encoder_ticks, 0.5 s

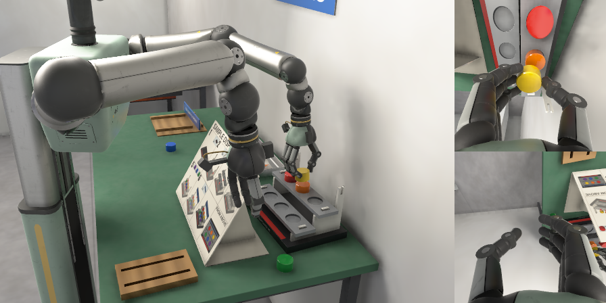R joints 138 62 -127 111 -82 19 27, 499 -369 1131, 13 4 -99, -31 95 0, 29, tips 0 -24 145, 23 23 147, 0 22 147, -23 22 147. L joints 101 6 -111 60 -70 17 -11, 669 36 1004, 9 -9 -99, 92 40 5, 39, tips 0 27 145, 23 -20 145, 0 -29 147, -23 -22 145. Torso joints 785. Base. Camera 466 -1142 1617, -2 90 -43, 100 3 1
3621,2749,605,3311,1116,2259,2357,29,0,-24,145,23,23,147,0,22,147,-23,22,147,3195,2121,789,2732,1248,2245,1929,39,0,27,145,23,-20,145,0,-29,147,-23,-22,145,785,0,0,2048

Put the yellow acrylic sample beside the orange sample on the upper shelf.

3621,2748,606,3312,1116,2259,2358,29,0,-25,145,23,23,147,0,22,147,-23,23,147,3133,1914,671,2389,1271,2386,1839,25,0,17,142,23,-20,145,0,-16,144,-23,-19,144,785,0,0,2048
